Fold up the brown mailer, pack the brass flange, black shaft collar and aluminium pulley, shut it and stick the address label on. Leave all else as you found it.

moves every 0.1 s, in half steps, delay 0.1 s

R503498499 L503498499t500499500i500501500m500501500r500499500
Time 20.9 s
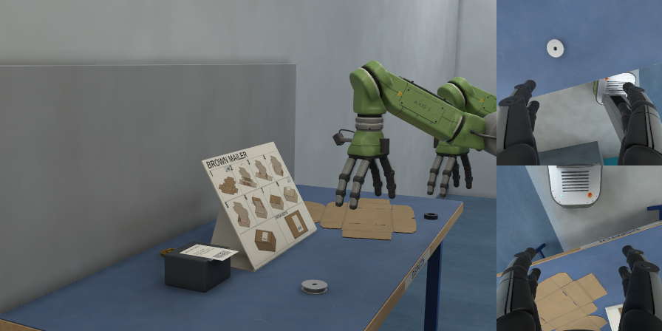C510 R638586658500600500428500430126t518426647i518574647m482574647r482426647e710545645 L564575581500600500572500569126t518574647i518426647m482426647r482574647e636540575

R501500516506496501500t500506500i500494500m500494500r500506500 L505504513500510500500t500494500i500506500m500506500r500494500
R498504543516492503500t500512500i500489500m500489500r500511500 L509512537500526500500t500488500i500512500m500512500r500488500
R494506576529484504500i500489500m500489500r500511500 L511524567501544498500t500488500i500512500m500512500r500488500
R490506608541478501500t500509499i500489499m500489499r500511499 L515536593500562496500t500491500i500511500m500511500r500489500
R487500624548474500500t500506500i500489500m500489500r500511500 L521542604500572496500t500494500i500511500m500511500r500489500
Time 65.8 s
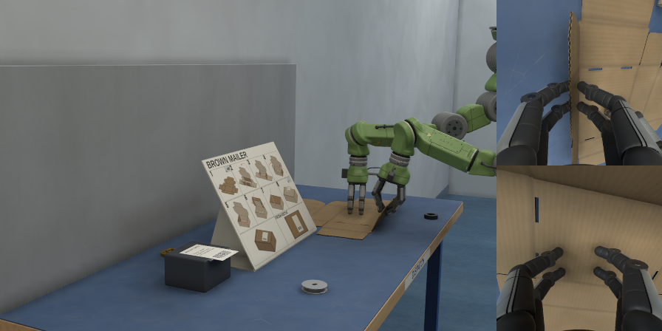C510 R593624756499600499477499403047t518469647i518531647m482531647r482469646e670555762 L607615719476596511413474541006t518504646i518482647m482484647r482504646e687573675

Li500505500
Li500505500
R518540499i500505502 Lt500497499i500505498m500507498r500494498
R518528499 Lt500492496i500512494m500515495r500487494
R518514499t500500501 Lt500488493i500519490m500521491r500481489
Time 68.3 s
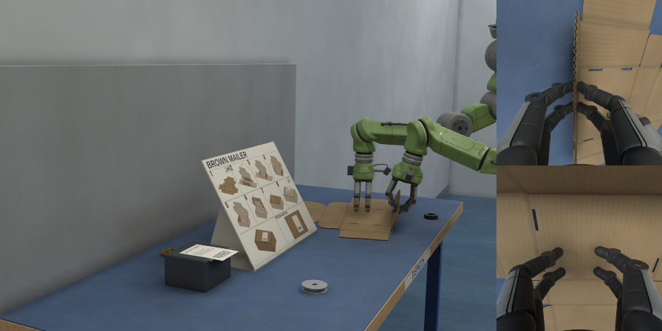C510 R598622755500600500478500402047t518469647i518531647m482531647r482469647e675555762 L618615721475597506406474524000t518502645i518488646m482488645r482502645e694571671

R503526499 L504500500
R503532499
R502530501
R504532502m500501501
hold
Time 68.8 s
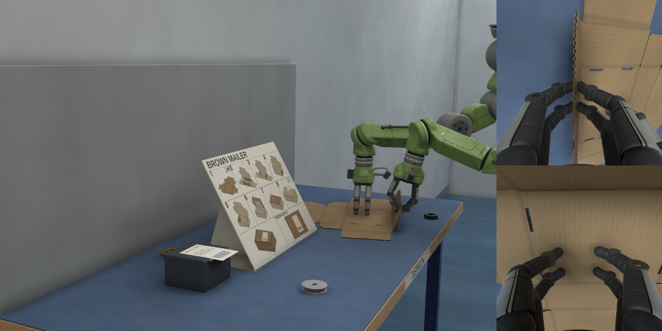C510 R598625755499600500478500402046t518468646i518531646m482530646r482468646e674556762 L619615721474596506406473522000t518502645i518488646m482488646r482502645e694571671

Rt501501501m500502501
R505532502i500501502
Rr500501501
Rt500501501
Rm500503501 Lt500493497i500510496m500512495r500489495
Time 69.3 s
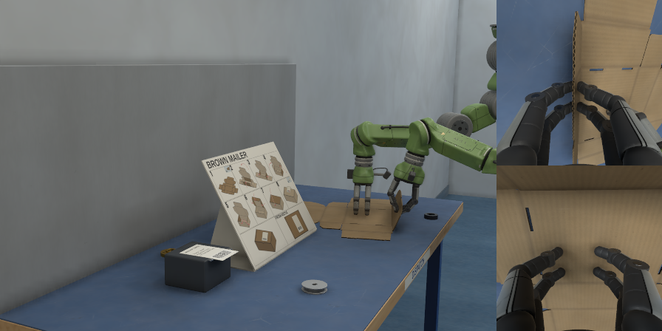C510 R597625755499600500478500402046t519468646i518531646m482530646r482469646e674556762 L619615721474596506406473522000t518502645i518488646m482488646r482502645e694571671

Lt500499499i500502499m500502499r500498499
Ri500501502 Lt500501500i500499500m500499500r500501500
Rt500501500m500503501r500500501 Lt500502500i500499500m500499500r500501500
Rm500503501 Lt500502500i500498500m500498500r500502500
Rm500504501 Lt500502500i500498500m500498500r500502500
Rm500504502 Lt500510500i500493500m500492500r500511500
Ri500502503r500500502 Lt500516500i500487500m500487500r500517500
Rt500502501 Lt500520500i500482500m500483500r500521500
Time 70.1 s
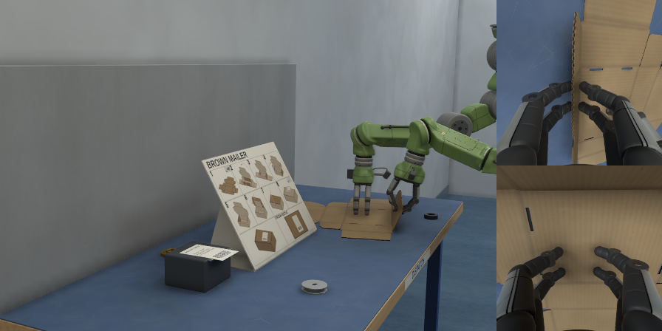C510 R597624755499600500478500402046t519469647i518531646m482530646r482469646e674556762 L619615721474596506406473522011t518510646i518483646m482482646r482509646e694571671

Lt500518500i500483500m500484500r500519500
R506534501501502498500t500502500i500502502m500505501 Lt500512500i500490500m500490500
Rr500500501 Lt500506500i500497500m500497500
Li500502500m500502500
Li500503500
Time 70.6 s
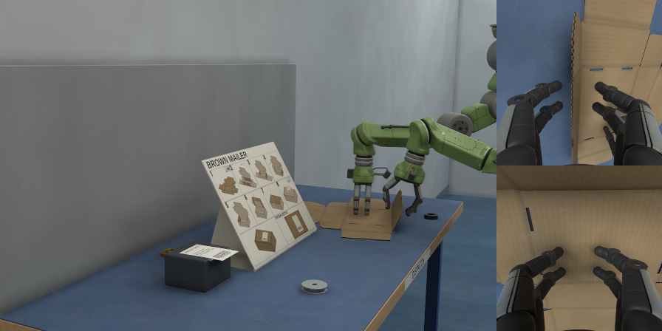C510 R598624755499600500478499402046t519469647i518531647m482531647r482469647e674556762 L619615721474596506406473522048t518531646i518467646m482467646r482531646e694571671

hold
Ri500503502
L495496502
L495484502
Ri500503501 L502466495500494496500
Rm500505500 L518446480503478488500
Rt499501499 L526444468506462481500
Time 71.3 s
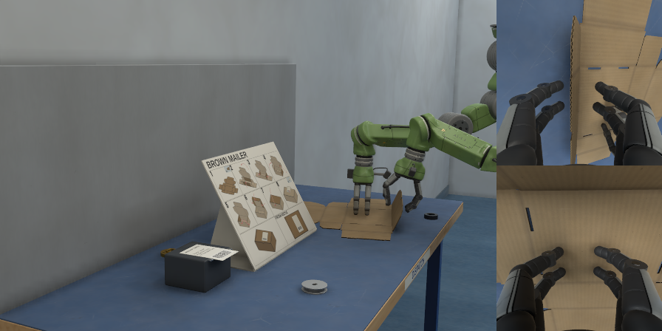C510 R598624755499600499478499402046t519469647i518531647m482531647r482469647e674556762 L620611721475597506406474520047t518531646i518468646m482468646r482531646e693570672

Rr500499501 L521464463507450475500
R504534500 L511486466508444473500
Ri500503502r500499501 L504496471509442471500
Rt500499500m500503501 L498500475509442471500
L494502480509444471500
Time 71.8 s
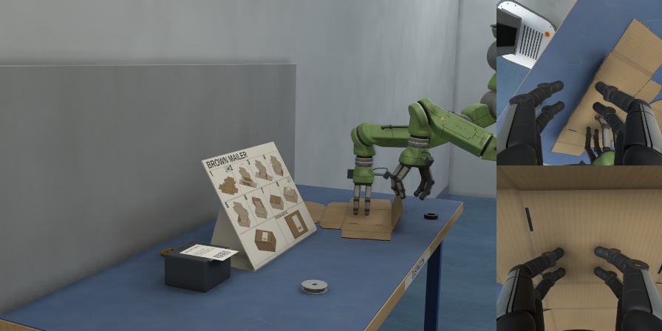C510 R597624755499600500478500402045t518470646i518531646m482532646r482469646e674556762 L626602712493600507403495475047t518531646i518468646m482468646r482531646e693562671

L493502486509454476500
Rt501499501 L494502493504474486500
Ri500504503
Rt501499501
hold
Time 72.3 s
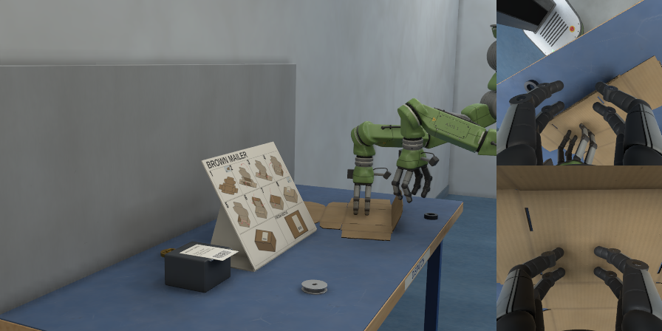C510 R597624755499600500478499402045t518470646i518530646m482531646r482469646e674556762 L626602708507599512418512445047t518531646i518468646m482468646r482531646e690557672

hold
Rt501498501i500505503
Rr500500502 L494502504
hold
Ri500506502m500502501
L495502502
Rt500498500
Ri500507502m500501501 L495502502501500498500
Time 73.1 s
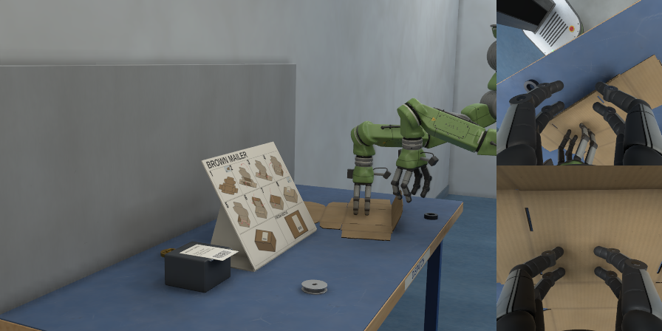C510 R597624755499600500478499402045t519469647i518530647m482532647r482469647e674556762 L626602709507599512418512445047t518531646i518468646m482468646r482531646e690557672

L491494500505486485500
L487486500510468467500
Rt499499500r500500501 L483486499513458462500
Ri500508502m500500501 L483488494514456465500
L485492489515454467500
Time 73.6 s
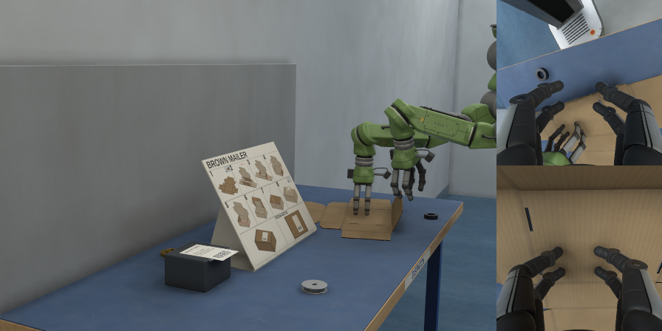C510 R597624755498600500478499402046t519468647i518530647m482532647r482469647e674556762 L624599709524594524438534429047t518531646i518468646m482468646r482531646e683551674

Rm500499500 L488496483514452469500e481486489
L492512474516448470500e496508485
L497532468517448473500e508518482
Ri500508502 L494552471521460472500
Rt500500501m500498500 L484562482527476475500
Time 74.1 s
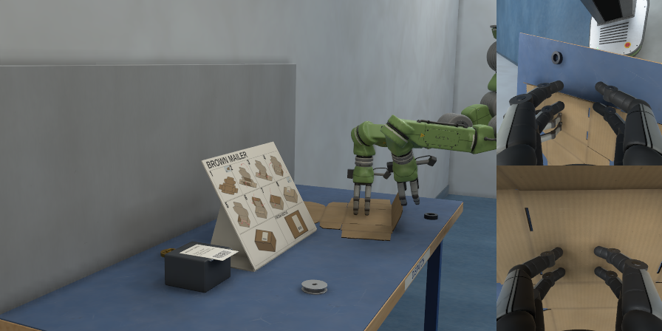C510 R597624755498600500478499402046t518468646i518530646m482533647r482469647e674556762 L624602703532580551488557419047t518531646i518468646m482468646r482531646e680549670

Ri500509502 L461548498523488488500
L441522513515496505500
Rr500501501 L440498530508500517500
Rt500501500m500497500 L451486544504500524500
Ri500510502r500501501 L460490554503500523500t500500501r500500501
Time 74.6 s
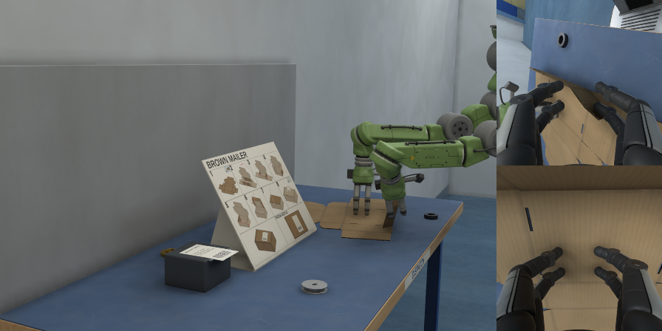C510 R597624755499600500478500402046t518468647i518530646m482532647r482468647e674556762 L612608705529569566494570429047t518531646i518468646m482468646r482532646e670554668

L464502560503498517500
L460512563502498510500r500498500
Rm500496500 L459518561
L478524558501500503500r500497500
Ri500510502 L506528555r500499500
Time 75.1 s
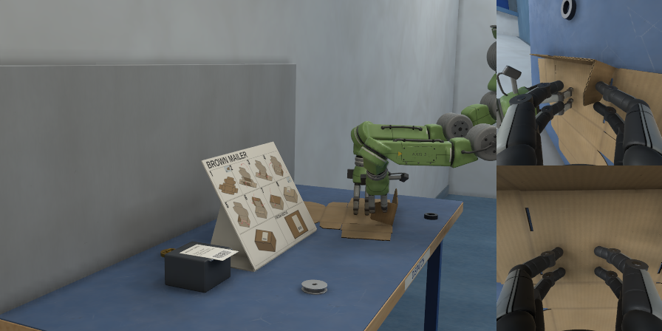C510 R597624755499600500478500402046t518468647i518531646m482532647r482469647e674556762 L603610721521571567486570430047t518532647i518468646m482468646r482531647e666556672

L528526544
Rt500501500m500495500 L541522530
Ri500511503 L530514516
hold
Rm500495500 L477496492t500499499
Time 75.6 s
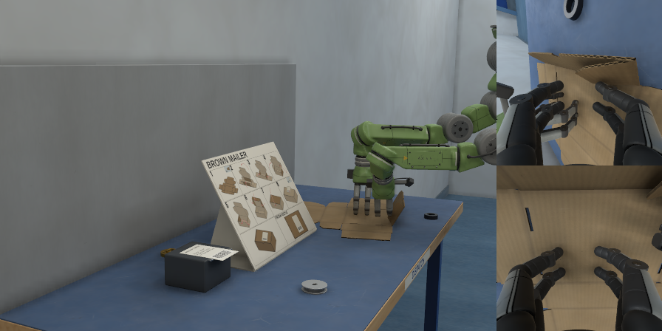C510 R597624755499600500478500402046t518469647i518531646m482532647r482469647e674556762 L610614730520571567486570430047t518531647i518468646m482468646r482531647e672560674

L453486478
L458478461
L479478451
Rr500500501 L487478446497500503500
Rt501501500m500498500 L484478449493500506500t500501501
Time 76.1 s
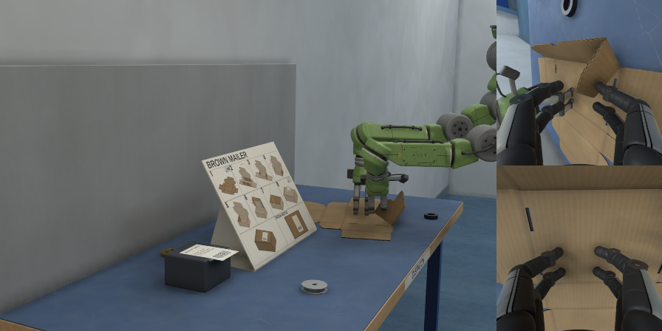C510 R597624755499600500478499402046t518469647i518531646m482530647r482469647e674556762 L603609720520571568486570430046t518531646i518468646m482468646r482531647e666557672

L457486459487500509500
L426496470480500515500
Rt500501500m500499500 L409506478478496514500
Ri500511503 L408514485478490510500
L407522486478482505500
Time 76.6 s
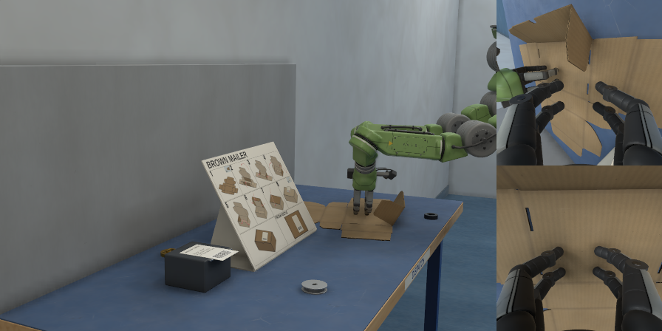C510 R597624755499600500478499402046t519469647i518531646m482530647r482469646e674556762 L587608710511582557480558421047t518532647i518468646m482468646r482531647e658554671

Ri500512502m500499500 L406530490479478503500
Rm500501500 L403540495480474500500
Rr500499501 L404548498483470499500
L435536499487476500500
L473516501
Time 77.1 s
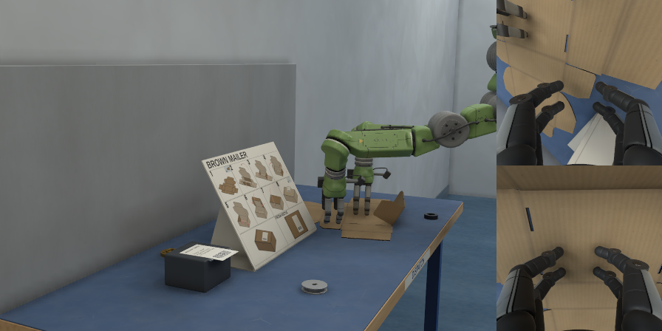C510 R597624755499600500478500402046t519469646i518531646m482530646r482469646e674556762 L563617708501590544499544410047t518532647i518468646m482468646r482531647e639548674

Rt499500500i500511503
hold
hold
Rm500501501
L497504501
Rr500498502 L497506501
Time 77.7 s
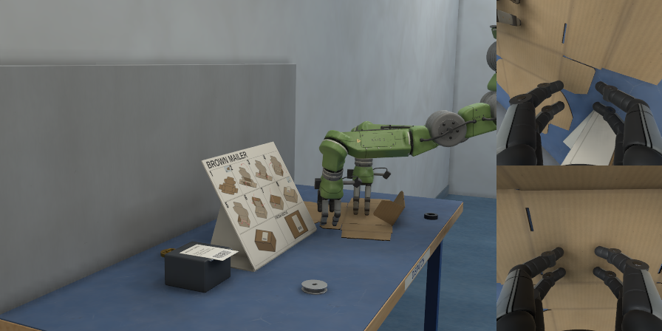C510 R597624755499600500478499402046t518469646i518531646m482530646r482469646e674556762 L562618708499591542501542409047t518532647i518468646m482468646r482531647e637547675

Rt500500501m500502501
Ri500512503
hold
hold
Rt500499500 L500518509
Rm500503500 L502532519
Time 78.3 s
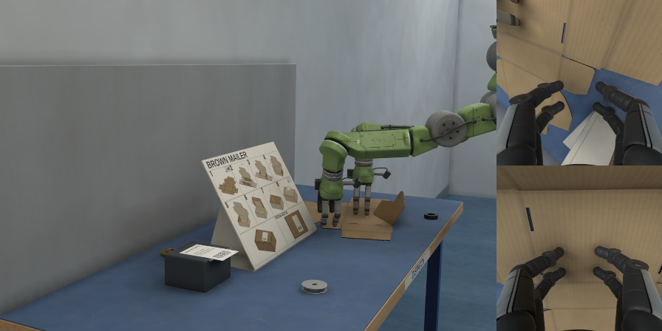C510 R597624755499600500478500402046t518470647i518531646m482530647r482470647e674556762 L562618708499591542501542409047t518532647i518468646m482468646r482531647e637547675

L504526526
Rt500499500 L503510528
Rm500503501r500497502 L503506517507498499500
Rm500502501 L502506505518498499500
Rt500499501m500501501 L501506498529498500500t501497500
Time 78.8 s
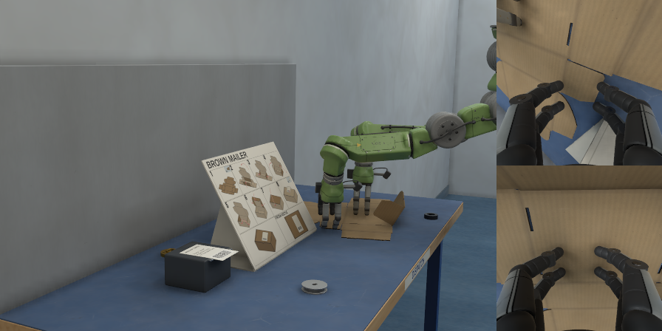C510 R597624755499600500478500402046t518469647i518531646m482532647r482469647e674556762 L563621712498589545501545411050t518534647i518468646m482468646r482531647e637549677

L500506496535498501500t501496500
L502506496539500500500
Rt500499500i500513503 L501504498540500499500t500495499
L502506501534500498500
Rr500498501 L502504505522500499500t500494499
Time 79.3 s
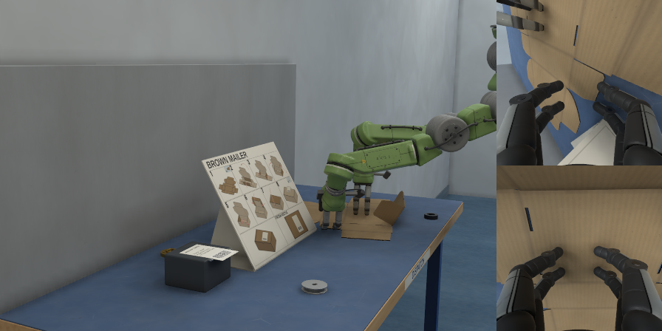C510 R597624755499600500478500402046t518468647i518530646m482531647r482468647e674556762 L563620710498572570501570428050t518534647i518468646m482468646r482531647e636550669

Ri500514503 L501488512t501493500
Ri500515503 L503472517t501492500
L505460527501498498500t501490499
Rr500499501 L507456538499500497500t501488499
Rt500501500 L511460553492502499500t501487499
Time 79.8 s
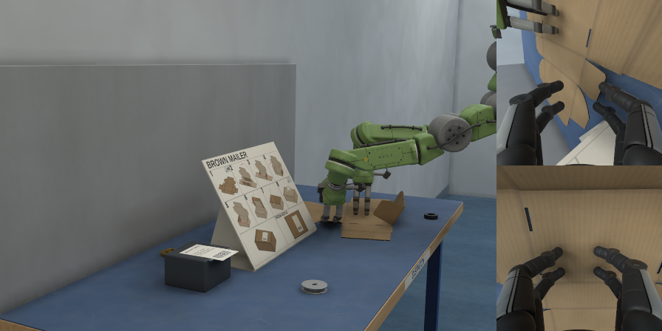C510 R597624755499600500478500402046t518468647i518530646m482531647r482468647e674556762 L563612711498569573500573431052t518536647i518468646m482468646r482531647e638550668

Ri500516503 L515470568486506498500t501488499
L517486578481512498500t500493500
Ri500516503r500499501 L516500575478516499500t500501501
L515512568480520500500t500506502
L516526562484524501500t500509502
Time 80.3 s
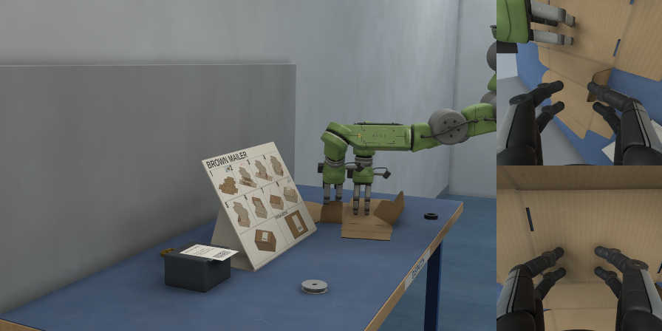C510 R597624755499600499478499403046t518470646i518531647m482533647r482470646e674556762 L567605728505581559492559420035t519519644i518468646m482468646r482531647e639546678

Rm500499500 L514540552488522501500t500512503
L513550543493516501500t500515503
Rt500499500 L510558535496510500500t500519504
Rr500497502 L505552533t500508501
Rt500498501m500498500 L502532521t500501500r500501500
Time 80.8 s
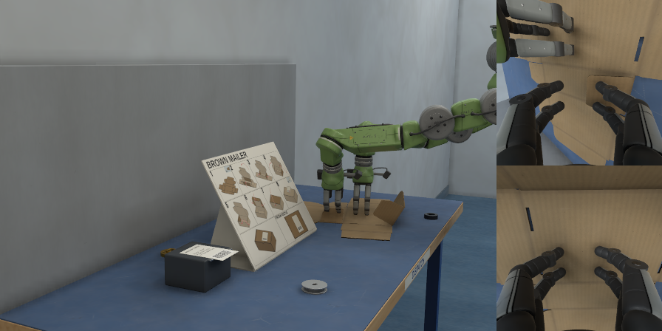C510 R597624755499600499478499402046t518470646i518531647m482532647r482469646e674556762 L572616741513585551479553418049t519533647i518468646m482468646r482530647e635544687

Lt500498499
Rr500497502 Lt500498499
Ri500515502 Lt500498500
R497502501500500500500t501498500
hold
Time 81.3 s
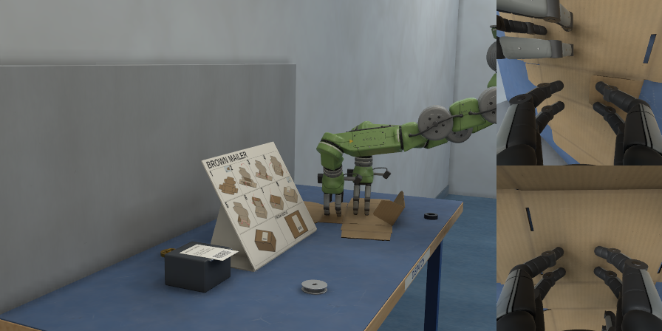C510 R597624755499600499478499402047t518469647i518532647m482531647r482469647e674556762 L572619742513585551479553418047t519531646i518468646m482468646r482531647e634545689

Rt500500499 L499502502
Ri500498500r500500499
Rt499501500i500495500 Lt499502500
R503498499i500493499
Ri500491499r500501499
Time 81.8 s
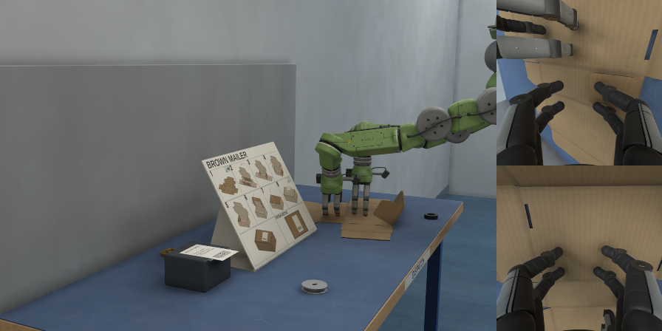C510 R596624755499600499478499403057t518468646i518541648m482531647r482468647e674556762 L571619743513585551479553418045t518530646i518468646m482468646r482531647e634545689

R502498501i500491499 Lt500502500
Rr500501500 Lt500503501
Ri500497499
hold
Rt500498500i500501500m500502500r500498500 L502494495
Ri500502500 L499474478
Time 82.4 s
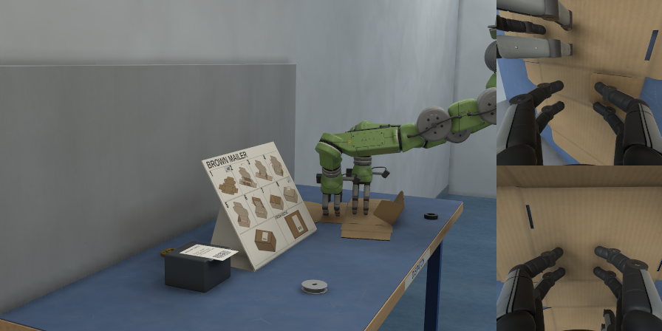C510 R597624755499600499478499402047t518469647i518531647m482531647r482469647e674556762 L571619743513585551479553418046t518530646i518468646m482468646r482531647e635545689

L493458457495500502500t501502500
L489464442478500505500
R504492500m500501500 L497478439465500508500t501500500
R509468500501502498500 L521490448468500507500t500498500
R517444501 L551498460475500506500
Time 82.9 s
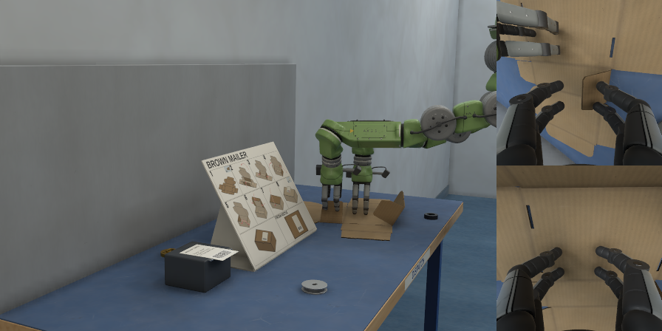C510 R597623755499600499478499402050t518467647i518533647m482532647r482467647e674556762 L569612731509592539478540411049t519533647i518468646m482468646r482531647e638544686

R528428511497498497500 L581498462480500504500
R543422522492498494500 L593500474480500504500
R565426536484498491500 L577514520473500505500
R584440547477496487500 L553530562467502505500
R592466549469494486500 L536542571469502506500
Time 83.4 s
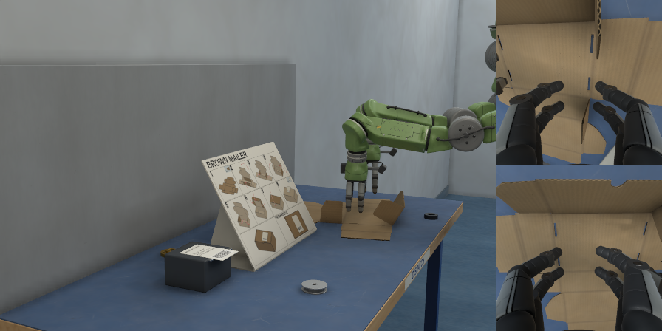C510 R606605759502600494478494403050t518467647i518533647m482533647r482467647e682551765 L587613724503598518477519405047t519531647i518468646m482468646r482531647e657552685

R596486539460492486500 L524548557476500504500
R605490526449492488500 L514546533488500503500
R604492517443498490500e557490519 L508540512495500502500
R588508520451514493500e551504514 L507534499499500502500
R559532525457528494500e534516513 L505530494
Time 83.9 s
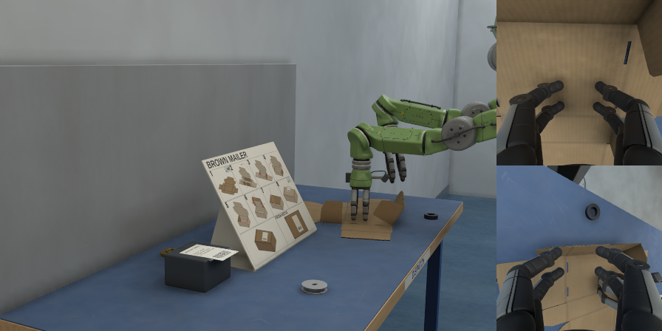C510 R633598768512589455481458411050t518467647i518533647m482533647r482467647e699547772 L592624737500600499476499403046t519531647i518469646m482469646r482531646e657553695

R524558524458528490500 L505532494m500500501
R499564522463520490500 Li500500501
R490538513478510495500
R494512504495504498500 Li500500502r500499501
hold
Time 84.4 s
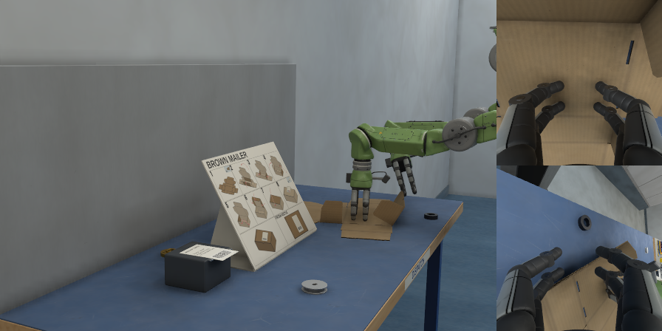C510 R640609772505568427463433436050t518467647i518533647m482533647r482467647e700552777 L592625737499600500476499403046t519532646i518469645m482470646r482532646e657554695

Lt499499500i500499502m500499502
Lr500498501
Lm500498501r500498501
R494502499 Li500498502m500498501
Lr500497501
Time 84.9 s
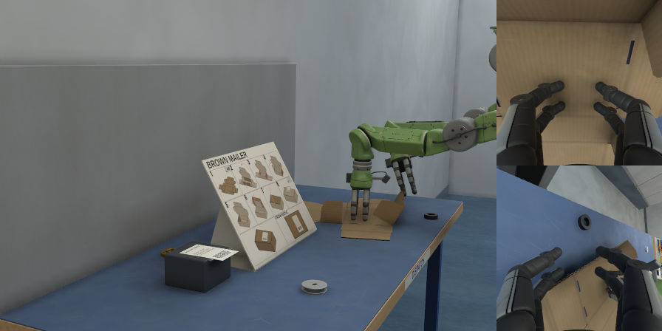C510 R640609772504568427462434436050t518467647i518533647m482533647r482467647e700552777 L592624737499600500476500403046t518531646i518470646m482470646r482532646e657554695

R494500499
hold
hold
Lt500499501i500497503m500497502r500497501
R481502502501500507500t500502500i500497500m500497500r500503500
R456504511502500519500t500507499i500490498m500490498r500510498
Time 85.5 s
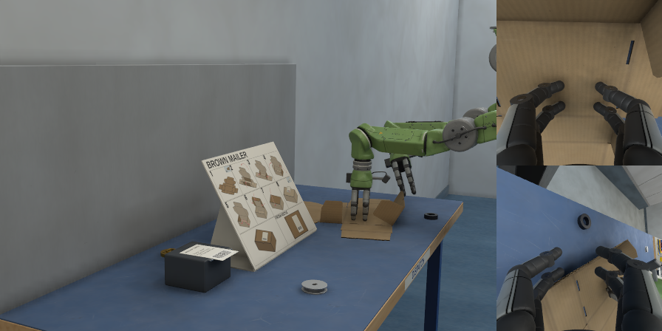C510 R640609772504568427462434436050t518467647i518533647m482533647r482467647e700552777 L592624737499600500476500403046t518531647i518470646m482470647r482532646e657554695

R438498505504500526500t500502499i500496499m500496499r500503499 Lt500499500i500497502m500497501
R437488489505502527500t501500500i500501500m500501500r500500501 Lr500497500
R440486473505502522500t500498501r500497501
R441496465503500517500 Lm500496500
R438508463501500512500r500501500 Li500496502
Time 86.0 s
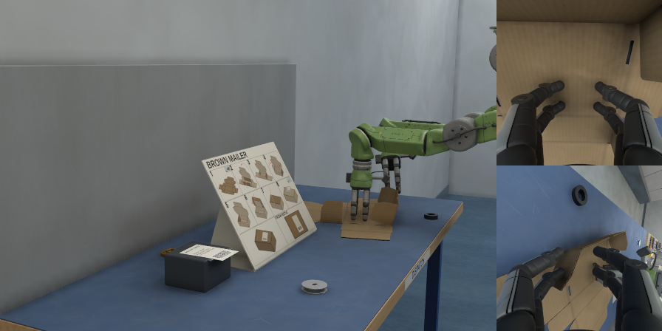C510 R626607771490570430476430433045t519469646i518530646m482530646r482468647e698556777 L592624737499600501476500403045t518531647i518470647m482470647r482532647e657554695

R435516464
R449522462501502503500r500502500 Lr500497500
R474526451
R500526447t500501499
R522524453 Lt501500500i500496502
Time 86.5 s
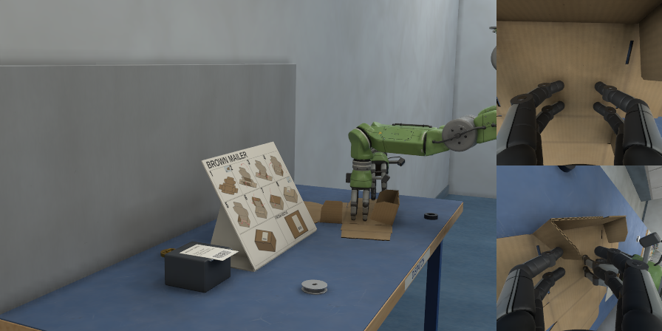C510 R612611759487571430480429432047t518468647i518531646m482531646r482469647e692559776 L592624737500600500476500403046t518531647i518469647m482468647r482531646e657554695

R522516466
R511508485
R493498510 Lt500501500
R473488536 Lm500499501
R477480551
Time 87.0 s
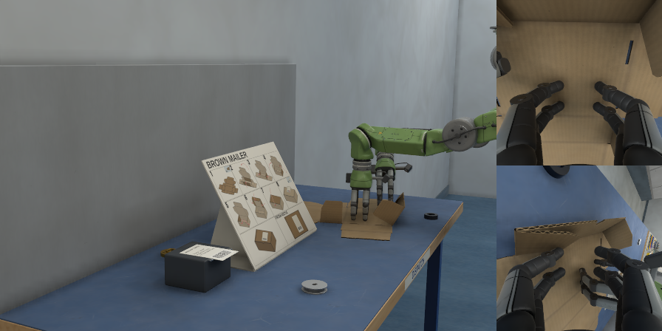C510 R616614753486571431480429432046t518469646i518531646m482531646r482469647e697561773 L592624737499600501476500403046t519530647i518469646m482468647r482531646e656554695

R499476555t501499501 Lr500497501
R514476552503500499500 Lt500501500m500499500
R514480550506498501500
R491484553514500504500t499500500 Lt500501500
R457492560522500505500 Li500496502
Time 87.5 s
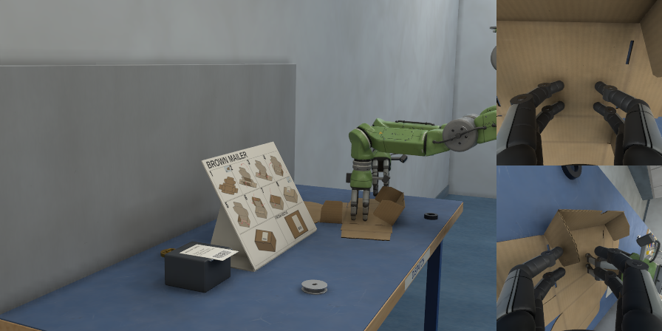C510 R616608767486572432480430431047t519468647i518531646m482531646r482469647e694558777 L592624737499600501476500403046t519531646i518469646m482468647r482531646e657554695

R434504562525502503500 Lt500501500
R427512559525508498500
R425518554524516496500
R421526552520522494500 Lm500500501
R419536549519526493500 Lr500496501
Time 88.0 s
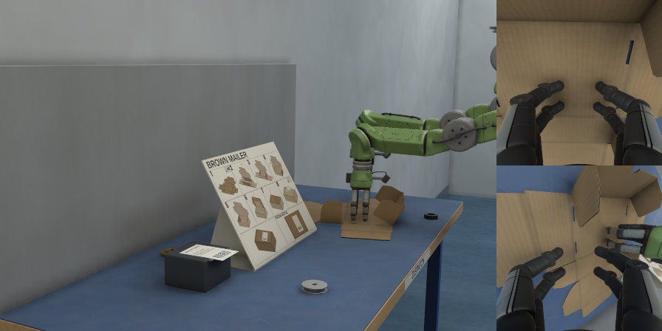C510 R600609784482584449476446419047t518469647i518531646m482531646r482469647e681555783 L592624737499600500476500403047t519532646i518469646m482468646r482531646e657554695

R417548548518530490500 Lt500499500
R435542536512526492500
R468520516508514497500
R490506502
R496502498502502501500 Li500495502
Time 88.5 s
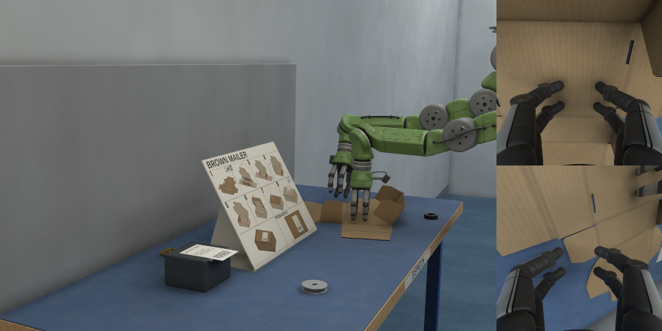C510 R584618795480590462457457421047t518469647i518531646m482531646r482469647e666550788 L592624737499600501476500403046t519531646i518469646m482468647r482531646e657554695

R498502499
R496512500500500500500 Lm500501500
R489528499500498500500
R486530492
R488516479 Li500495503
